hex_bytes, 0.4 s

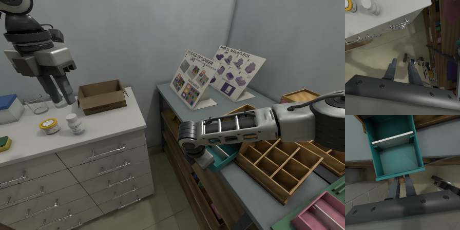R 112 471 317, 31 93 20, 55 0 -84, 15. L -285 190 319, 0 100 0, 99 0 -15, 30. Base. Head 8 37. Camera 1347, 0 61 79, 100 0 0

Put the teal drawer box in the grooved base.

8D680685A803811801FFA800800800800800800BA2800800800800800
